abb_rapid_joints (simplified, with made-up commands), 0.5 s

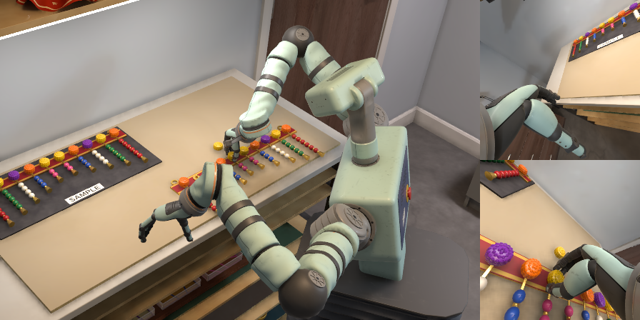R joints 134 56 -109 126 -131 108 -72, 475 -153 35, 0 0 -100, 65 -76 0, 23, tips 12 20 105, 18 55 106, 3 56 105. L joints 137 111 -95 123 115 -98 87, 476 374 181, 0 0 -100, -96 -29 0, 81, tips 13 10 103, 18 -89 104, 3 -90 105. Torso joints 132. Base. Camera 112 1371 1227, 17 -77 -61, -96 -28 9
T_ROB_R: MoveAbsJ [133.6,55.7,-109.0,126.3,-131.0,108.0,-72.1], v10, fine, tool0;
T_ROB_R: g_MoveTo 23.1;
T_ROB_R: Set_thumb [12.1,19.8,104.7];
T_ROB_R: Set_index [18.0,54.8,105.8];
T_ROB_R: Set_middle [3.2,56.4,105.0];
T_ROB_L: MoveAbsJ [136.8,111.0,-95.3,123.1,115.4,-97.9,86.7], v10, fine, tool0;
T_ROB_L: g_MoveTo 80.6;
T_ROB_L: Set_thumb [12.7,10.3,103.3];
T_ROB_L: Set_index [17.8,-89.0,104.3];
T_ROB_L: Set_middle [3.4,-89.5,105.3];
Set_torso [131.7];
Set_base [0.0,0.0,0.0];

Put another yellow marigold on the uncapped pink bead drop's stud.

T_ROB_R: MoveAbsJ [134.9,56.3,-108.6,126.3,-130.0,108.6,-73.3], v20, fine, tool0;
T_ROB_R: g_MoveTo 35.8;
T_ROB_R: Set_thumb [12.0,12.1,104.9];
T_ROB_R: Set_index [18.1,63.7,106.0];
T_ROB_R: Set_middle [3.2,63.6,105.0];
Set_base [-0.1,0.1,0.0];
